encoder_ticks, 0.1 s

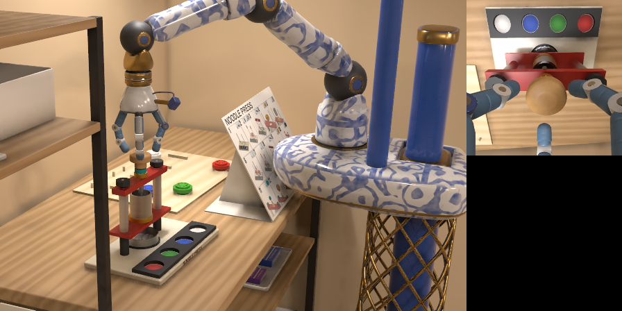R joints -45 46 8 62 -5 72 -4, 434 450 245, -2 1 -100, 56 83 0, 61, tips 0 -39 147, 33 19 147, -33 19 146. Torso joints 595. Base. Camera -263 1782 725, 32 -90 -31, -94 -34 3
1531,2572,2140,2757,1995,2869,2007,61,0,-39,147,33,19,147,-33,19,146,595,0,0,2048

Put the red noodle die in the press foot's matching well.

1552,2536,2144,2760,1997,2903,1979,65,0,-42,147,36,21,147,-36,20,146,595,0,0,2048
